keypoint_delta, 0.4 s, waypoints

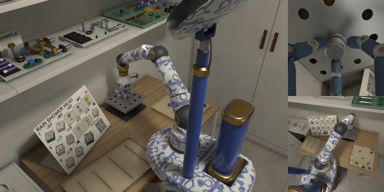R -142 998 1399, 0 100 0, -10 0 -100, 40, tips 0 -28 146, 24 14 147, -24 14 147. Base. Camera 1118, -1 59 81, 100 2 0

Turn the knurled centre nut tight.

R500500500481500488519501512t500505500i495497500m504497500 B500500500
